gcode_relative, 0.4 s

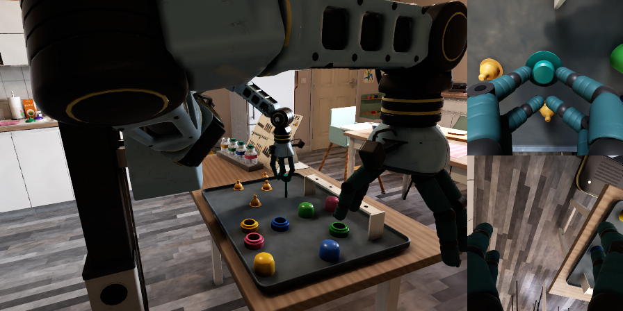R 294 -453 291, 0 0 -100, -34 94 0, 112, tips 19 -66 131, 19 66 131, -19 66 131, -19 -66 131. L 477 194 100, 0 1 -100, -1 -100 -1, 24, tips 18 19 131, 19 -22 132, -19 -9 127, -19 8 127. Base. Camera 3 -695 492, 29 91 -29, 95 -32 -5

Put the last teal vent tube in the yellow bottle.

T1 G91 G1 X-1.8 Y2.1 Z1.3 A-0.1 B-0.1 C0.0 S111.7
T2 G91 G1 X-1.4 Y1.7 Z0.4 A0.0 B0.0 C0.0 S9.4
M100 (base) -30.4 68.6 -8.0
